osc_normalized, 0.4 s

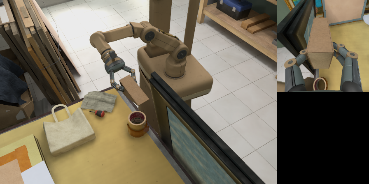R 286 -343 430, 91 18 -37, 15 -98 -11, 40, tips 0 -32 122, 10 22 123, -10 22 123. Camera 892 -524 1066, -64 24 -73, 37 93 -2

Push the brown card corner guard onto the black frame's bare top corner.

[-0.065, 0.205, 0.426, 0.036, -0.058, 0.001, 0.52, 0.000, 0.000, 0.000, 0.000, 0.000, 0.000, 0.000, 0.000, 0.000]
